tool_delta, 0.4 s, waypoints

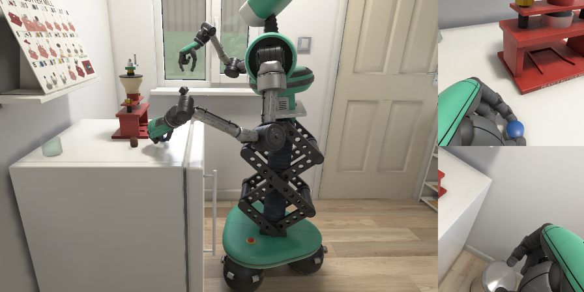R -157 148 1517, 0 99 -15, -100 0 -4, 17, tips 15 24 124, 15 70 125, 7 43 74, -10 41 66, -21 39 60. L -202 350 1022, 1 80 60, 100 2 -5, 8, tips 16 -30 124, 16 -62 125, 7 -45 62, -10 -43 56, -22 -41 51. Base. Camera 1219, 1 35 94, 100 -2 0

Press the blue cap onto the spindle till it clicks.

R500500500500500500499t500500500i499500500m500500500r500500500l500500500 L496501506504501503492t501489497i501510497m500500500r500500500l500500500 B500500500
